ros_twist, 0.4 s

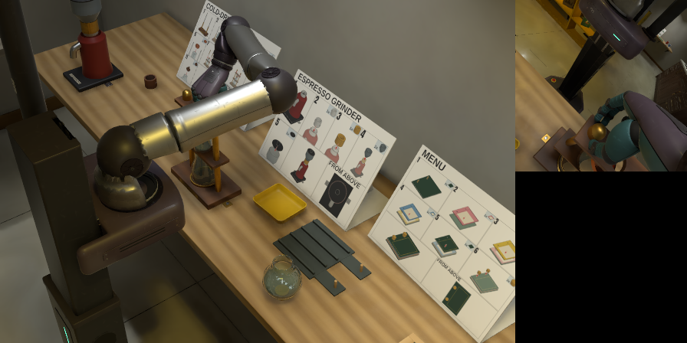R 414 219 291, 0 0 -100, -97 -23 0, 30, tips 15 24 124, 24 69 126, 6 69 126, -10 40 66, -21 39 60. Base. Camera -359 -1049 1377, 44 61 -65, 81 -59 0

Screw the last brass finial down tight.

twist: {linear: {x: 0.001, y: -0.003, z: 0.000}, angular: {x: 0.00, y: -0.01, z: 0.02}}
gripper: {position: 0.029}
thumb: {thumb_x: 0.001, thumb_y: 0.007, thumb_z: 0.000}
index: {index_x: 0.001, index_y: -0.007, index_z: 0.000}
middle: {middle_x: 0.000, middle_y: -0.006, middle_z: 0.000}
ring: {ring_x: 0.000, ring_y: 0.000, ring_z: 0.000}
little: {little_x: 0.000, little_y: 0.000, little_z: 0.000}
cmd_vel: {linear: {x: 0.000, y: 0.000}, angular: {z: 0.000}}
